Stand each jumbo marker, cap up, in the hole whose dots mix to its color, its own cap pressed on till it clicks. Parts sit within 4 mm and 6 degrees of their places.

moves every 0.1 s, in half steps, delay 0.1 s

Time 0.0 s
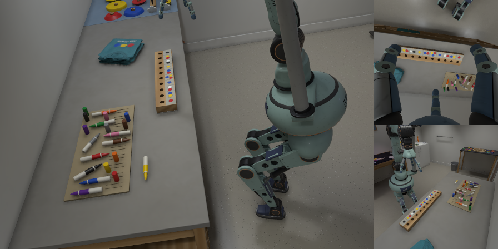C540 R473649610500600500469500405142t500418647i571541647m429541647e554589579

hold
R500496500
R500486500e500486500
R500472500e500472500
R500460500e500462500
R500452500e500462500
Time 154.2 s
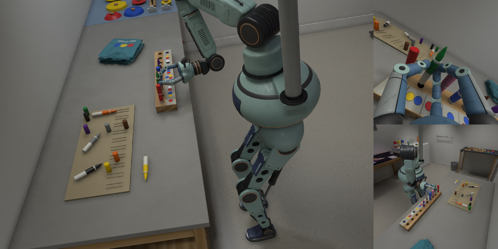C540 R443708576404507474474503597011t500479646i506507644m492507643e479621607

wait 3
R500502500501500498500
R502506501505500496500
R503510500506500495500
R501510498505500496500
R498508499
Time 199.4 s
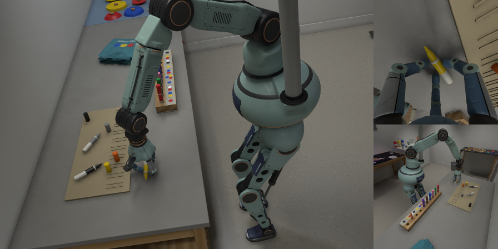C540 R432731471499599512444490582029t500478646i519511647m480512646e475601497

Rt500505500i496498500m504498500
Rt500505500i496497500
Rt500499500i500500499m504498501
Ri500500499m504498500
R500502500m505498500
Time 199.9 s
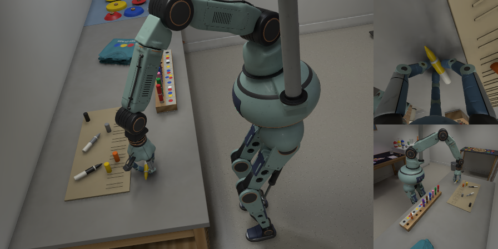C540 R432731472499599512444490582024t500480647i519511647m483509647e475600497

Rm506497500
R500502500
Ri499500500m506497499
Rm507497499
Ri499500500m507497499
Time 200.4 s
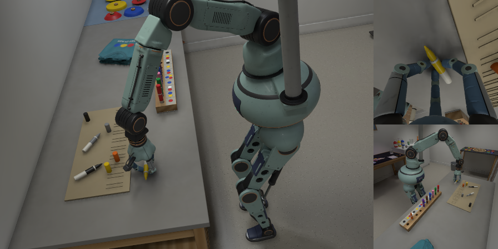C540 R432731472499599512444490582022t500479647i520511647m488506648e475601497

Rm507497499
Rt500501500i497499499m505499498
Rt500504498i492496497m508497495
Rt500508497i488493495m512495493
Rt500509496i485492493m514494491
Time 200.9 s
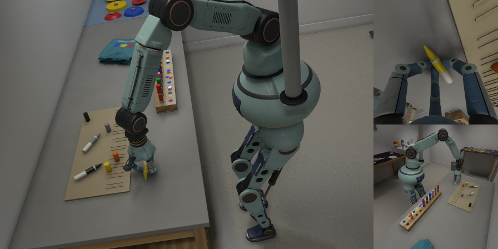C540 R432731472499599512444490582016t500483645i520510647m491502646e475601497

Rt500506498m513496493
Rm511499494
R502492501m510501496
R506476505
R516460519498504506500t500502499
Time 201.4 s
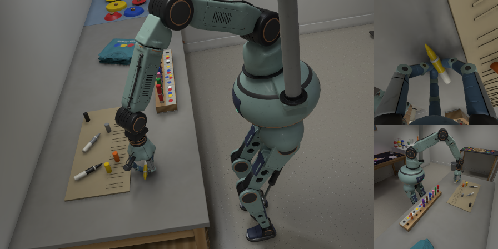C540 R433729472499599512444490582012t500486644i520510647m493499645e476599498

R527450542495512511500
R537446572491516516500m510502496
R541450597489520519500i486492493
R541454614487522518500
R539458620487522515500i487492494m510503496
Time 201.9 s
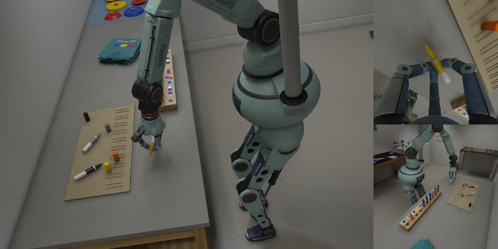C540 R442716492485599504459490591012t500486644i520510647m493499645e485577513

R535464622485522511500
R531468624483522510500
R528470624482522507500i486494494m510499495
R525474622481522506500
R519476620479520505500
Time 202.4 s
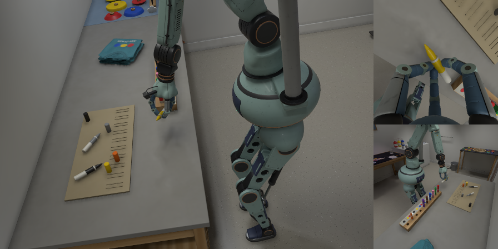C540 R450707525475596491479503598012t500486644i520510647m493499645e494565536

R518476622476520502500
R517476629473522503500i487493494
R517478629471526506500
R513480631470532510500m511500495
R509482630474540516500
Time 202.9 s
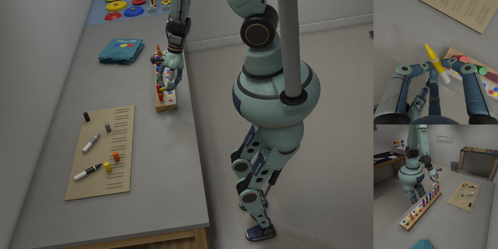C540 R454700559465590473500528596012t500486644i520510647m493498645e500562559

R505482632479546522500
R502484630483548530500
R499488630486548539500
R496492628489546542500
R490494629487542542500
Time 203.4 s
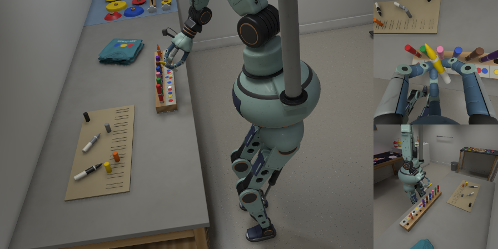C540 R454696594431570481526549583012t500486644i520510647m493498644e505569584

R481498627481532540500m511501495
R472506626476524540500t500503498
R460516622475520541500i488493494
R450530602474516543500
R447548570472514542500i487492494
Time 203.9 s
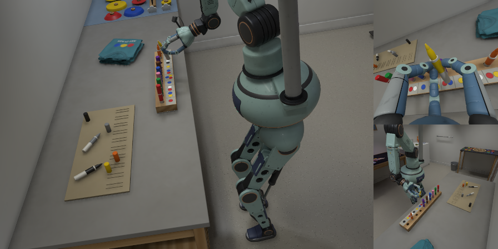C540 R446697627407535488519575564012t500486644i520509647m493498644e505592611

R456556537474514536500i487493494
R475550511480510527500
R491538499487506518500i486494494m510500495
R497520498494504508500
hold
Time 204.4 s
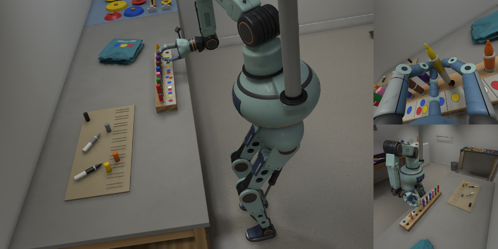C540 R440708632401512491506586550012t500486644i520510647m493498644e500615621

hold
R500500497
hold
Ri487493494
hold
hold
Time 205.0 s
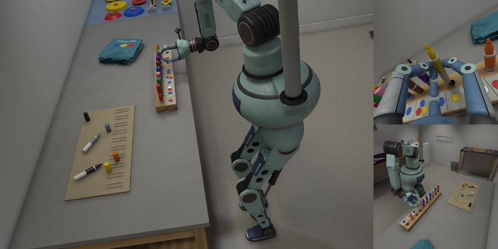C540 R440708632401512491506586550012t500486644i520510647m493498644e500615621

R500502500503500500500
R500506500506500499500
R500510500508500499500
R500512500511500498500
R499512502511500498500
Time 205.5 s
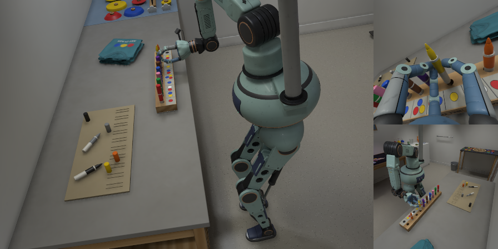C540 R440709632401513492507583555012t500486644i520510647m493498644e500616621

R499510502508500499500
R498506499
R497504498
R497504498
R499506502
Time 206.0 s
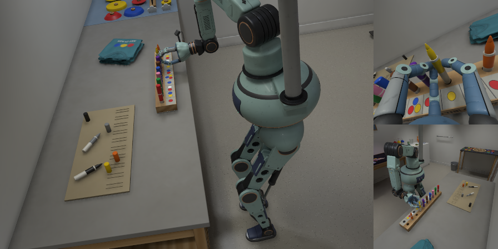C540 R439711632401514493507581558012t500486644i520510647m493498644e499617621

R502506501
R502508501
R500510500
R500512500
R500512500
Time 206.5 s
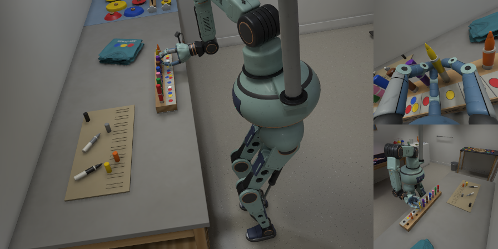C540 R439714632401514493507581558012t500486644i520510647m493498644e499619622

R500510500501500498500
R500510500501500491500
R500510500501500481500
R500510500501500478500i487492494
R501510498501500478500t500502499
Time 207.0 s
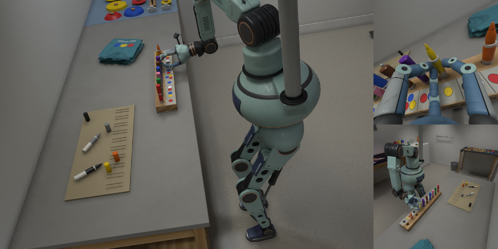C540 R439717632403525493516579559012t500486644i520509647m494498644e498616620

R500508500503500480500
R500504500502500487500i487493494m510501496
hold
R501502498500500497500
hold
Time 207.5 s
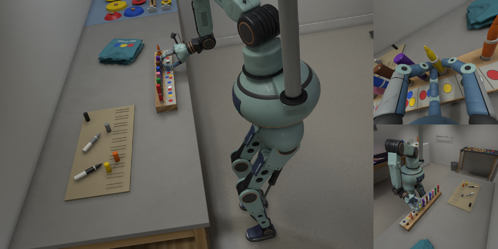C540 R439718632406534493524577559012t500486644i520509647m494498644e498612618

R500500500
Ri486495494m509499495
R500498500t500499500i490496495m504502497
Rt500494502i496500498m493508501
R500498500t500489503i502503500m485512503
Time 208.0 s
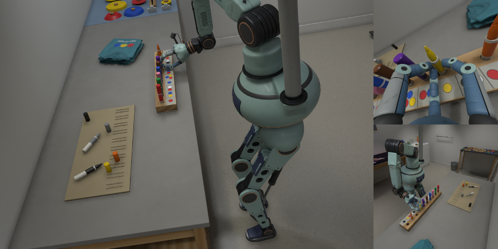C540 R439718632406534493524577559014t500484644i519510646m492499644e498612618

R500498500t500490503i503503500m484513503
R501500498t500493502m484514503
R503500500t500497500m485514502
R508490499503498500500t500499500m486515502
R518478499507498500500m487514501
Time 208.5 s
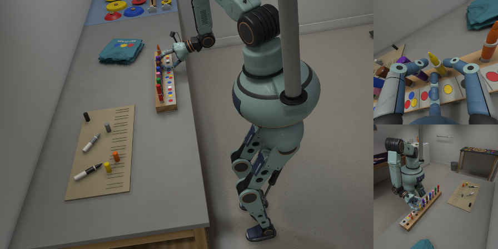C540 R440716632407536493525576560035t500474647i522513646m478511646e498609617

R530452497518494496500m491511501
R540430489529490487500m498503501
R544418463539486481500m506495500
R544418433543482479500t500504500i497498500m503496500
R528434404543478479500t500502500i499499500m507494500
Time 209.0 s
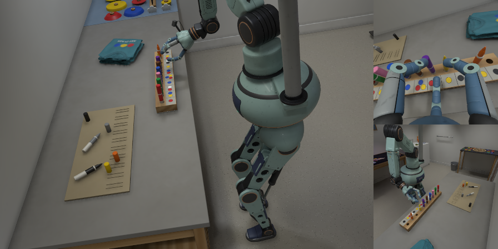C540 R450699624413549496526553580038t500475647i522513646m474516647e506584605

R509452383539474477500t500505498i495497498m504497498
R493472374535466476500t500501500i498499500m503497500
R483486374530456475500i500500501m501499499
R478494375526450474500t500503499i497498499m504497499
R472498376526448474500t500500501i500500501m503498500
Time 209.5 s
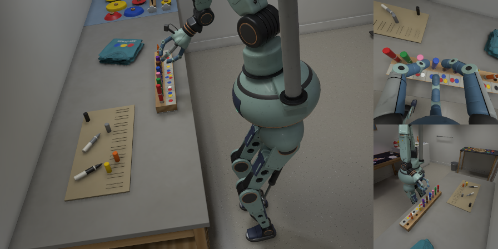C540 R448692591429569488503521598030t500478646i519511646m478513646e504566577

R468502378527452477500t500502499i497498498m502498499
R464506377529454481500t500499501i501501501m501499501
R461508377529458487500t500499500
R460510379530462492500
R458512381529464494500
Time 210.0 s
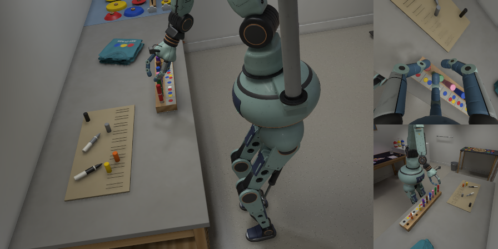C540 R438694558447583484465496594028t500478646i519511647m480511647e501561554

R455516378529462494500
R454518380528462493500
R451518380529462491500
R451520380527462490500
R450520382525462489500
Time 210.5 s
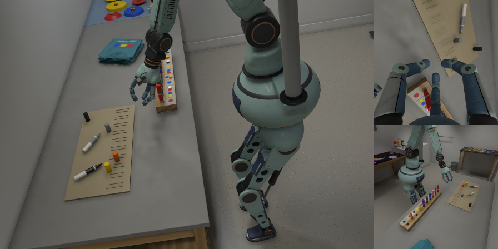C540 R426699526459591491434477572028t500478646i519511647m481511647e492566537

R447522387521462488500
R445524386519460484500
R443526384516458482500
R441526388514458481500
R437530390513456479500
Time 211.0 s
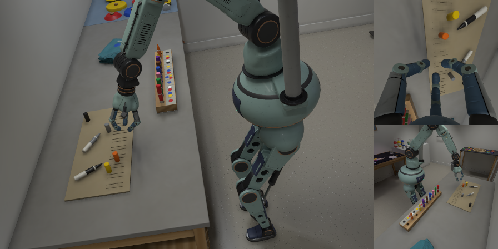C540 R411706495477597496410480538028t500478646i519511647m481511647e479581520

R435532396510456480500
R436536408509456481500
R440536429507456480500
R459534461505464484500
R481532486504476488500
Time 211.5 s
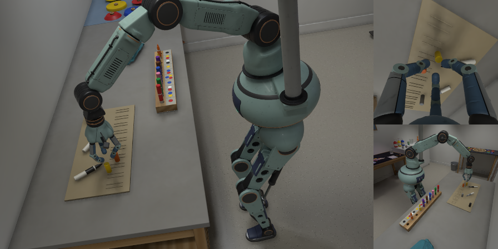C540 R396715474497600499400497499028t500478646i519511647m481511647e465608507

R492520497502488494500
hold
hold
hold
R499500502
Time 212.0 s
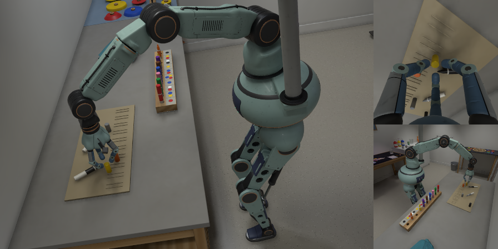C540 R396718473500600500400500494028t500478646i519511647m481511647e464613506

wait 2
R500510503
R500520503
R502524501
R500522500t500505500i495497500m505498500
R500516500
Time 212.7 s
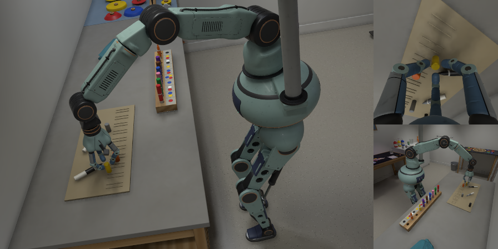C540 R396722474500600500400500494028t500478646i519511647m481511647e463615506

R500510500t500505500m505497500
Rt500505500i495497500m505497500
Rt500505500i495497500m505497500
Rt500504498i494496497m506496497
Rt500513492i482489488m518489488
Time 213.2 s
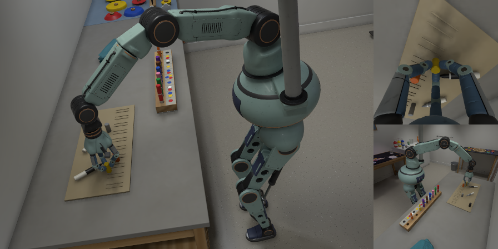C540 R396724474500600500400500494016t500484647i514508648m486508648e463616506

Rt500522486i472483477m529483477
Rt500525484i469483475m531483475
R499496502i470484476
R496482502500498500500t500524485m530483476
R494466508t500523486i471483476
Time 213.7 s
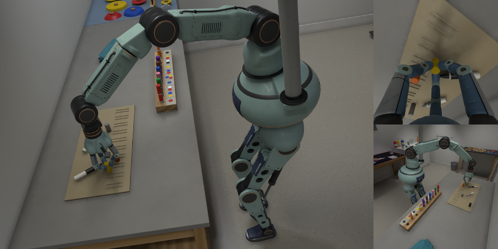C540 R396723474500600500400500494012t500485645i512507646m487508646e463615506

R490452530500492500500
R491446560500484500500
R495446588498478499500
R501450610498476499500
R508456622501476498500
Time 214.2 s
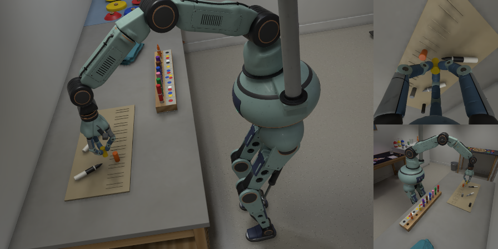C540 R394710489500600499402500481012t500485645i512507646m488508646e465602517

R514460624501476498500
R516464623501474498500
R519468623501474498500
R522472623501474498500
R523474621501476498500
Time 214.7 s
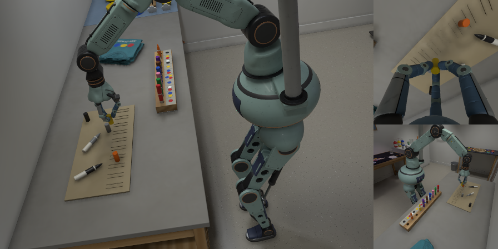C540 R399700522500600499409500459012t500485645i512507646m488508646e470587534

R526474623501476498500
R529474623501474498500
R530476626501474498500m529481475
R531478624501476498500
R532480620501476498500
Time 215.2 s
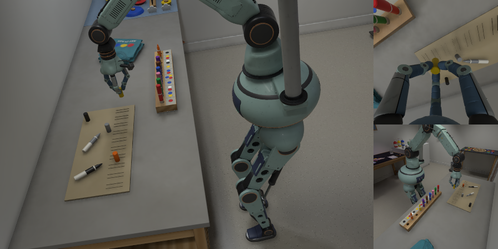C540 R406693556501600499421500439012t500485645i512507646m487507646e476579550

R533480621503474500500
R536482623502474501500
R536484623502476501500
R538486622503476500500
R540486621503474500500
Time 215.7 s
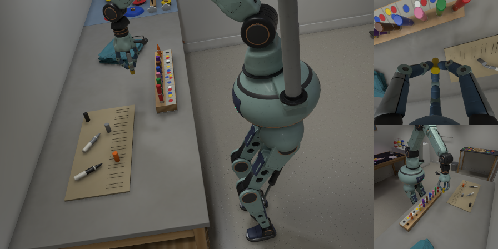C540 R416688589500600500437500422012t500485645i512507646m487507646e483576563

R542488619500474500500
R543492618500476500500
R548498617503476500500
R553504613503476500500m530483475
R552516595502474501500
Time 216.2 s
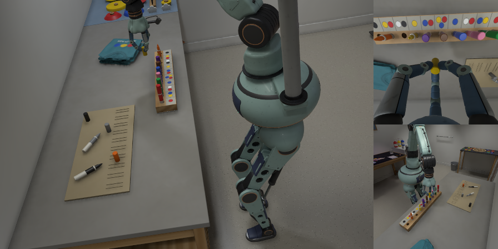C540 R429686621500600501457501410012t500485645i512507646m487506646e488577578

R545528570500476500500
R529534538500480500500
R511534513500486500500
R502522501500492500500
hold
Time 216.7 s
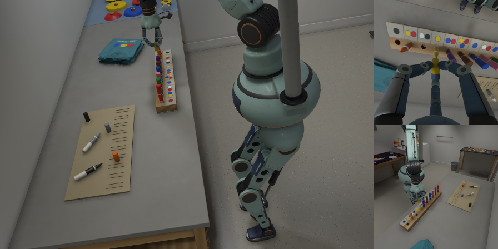C540 R437694634500600500474500403012t500485645i512507646m487507646e488581585

hold
hold
hold
R501512498499500502500
R502522497
R501528498499500502500
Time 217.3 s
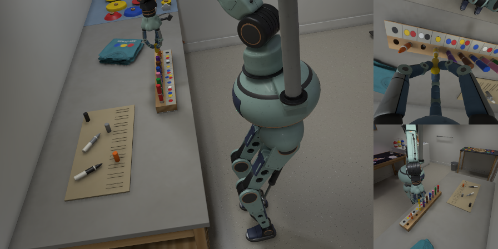C540 R437696633499600499475499403012t500485645i512507646m487507646e488582585

R500528500
R500526500
R500522500
R500518500
R500516500
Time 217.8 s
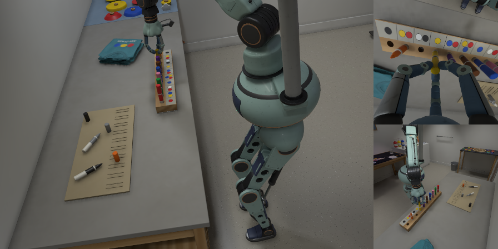C540 R438702633499600499475499403012t500485645i512507646m487507646e486585587

R500512500
R500510500
R500512500
R500512500
R501512498
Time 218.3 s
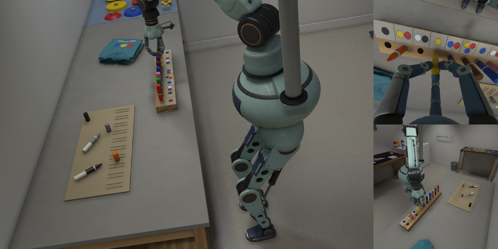C540 R437705633498600499475499403012t500485645i512507645m487507646e485586587

hold
Ri471484477m531483476
R500512500
Rt500518490i477487484m524487483
R500506500t500506498i492495496m509494496
R501500498t500499500i501500500m499500500
R500498500t500497500i502501500m497501500
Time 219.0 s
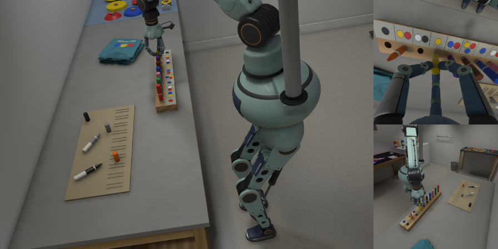C540 R437704633498600499475499403015t500484646i513508646m486508646e485585587

Rt500495500i504502500m496502500
R500498500t500491500i509505500m492504500
R498492499t500491500
R492474494500498503500t500495500m496503500
R477460483500494503500t500499501
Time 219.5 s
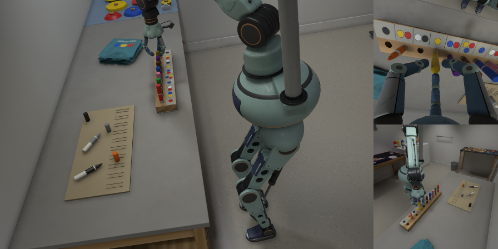C540 R437702633498600499475499403034t500474646i521513646m478512646e486584586

R453458453500484503500
R429468421499476502500
R419484401499468502500
R423496395498464503500
R427504393498464503500
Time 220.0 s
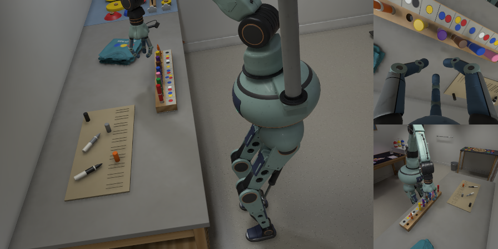C540 R419695612496600498498498400035t500475647i522513646m478513646e481582575

R428510388498464503500
R433514389498464503500
R435516388498464503500
R435518386498464503500
R438522385498466503500
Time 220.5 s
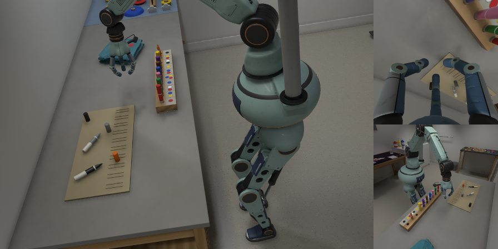C540 R400699582495600495532497405035t500475647i522513646m478513646e472588562

R440522385498464506500
R443524384498464506500
R445526386498464503500
R446528384498464503500
R450530385498466506500
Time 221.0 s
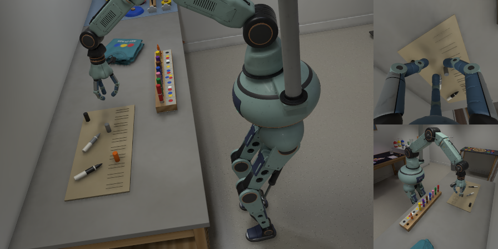C540 R384705551495600493562498421035t500475647i522513646m478513646e462599548

R454532383498466506500
R458536381499464504500
R464542382499464504500
R480546401498466503500
R494548424498468503500
